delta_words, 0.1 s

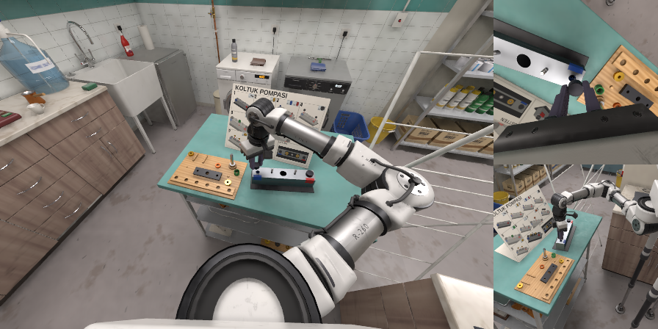R 36 478 422, -1 100 0, -86 -1 -50, 26. Camera 1461, 0 75 66, 100 0 0

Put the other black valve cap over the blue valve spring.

R right 4 down 14 near 2 ccw 2 close 26
